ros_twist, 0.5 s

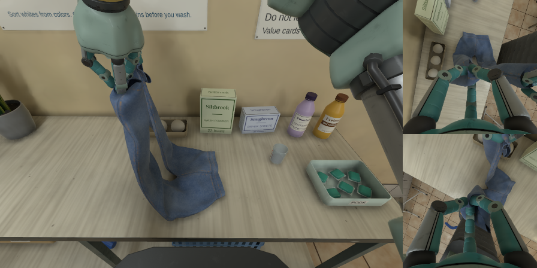R 443 165 1281, 28 26 -92, -3 -96 -28, 2, tips 0 -11 145, 9 1 147, -6 4 147. L 577 165 1281, 0 -46 -89, -71 -63 32, 2, tips 0 5 146, 2 -8 146, -14 -3 144. Base. Head 0 42. Camera 111 3 1449, 74 0 -67, 0 -100 0

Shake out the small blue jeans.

right_twist: {linear: {x: 0.000, y: -0.001, z: 0.000}, angular: {x: 0.00, y: 0.00, z: 0.00}}
right_gripper: {position: 0.039}
right_thumb: {thumb_x: 0.000, thumb_y: 0.000, thumb_z: 0.000}
right_index: {index_x: 0.000, index_y: 0.000, index_z: 0.000}
right_middle: {middle_x: 0.000, middle_y: 0.000, middle_z: 0.000}
left_twist: {linear: {x: 0.000, y: 0.000, z: -0.001}, angular: {x: 0.00, y: 0.00, z: 0.00}}
left_gripper: {position: 0.036}
left_thumb: {thumb_x: 0.000, thumb_y: 0.000, thumb_z: 0.000}
left_index: {index_x: 0.000, index_y: 0.000, index_z: 0.000}
left_middle: {middle_x: 0.000, middle_y: 0.000, middle_z: 0.000}
cmd_vel: {linear: {x: 0.000, y: 0.000}, angular: {z: 0.000}}
head: {pan: 0.00, tilt: 0.00}
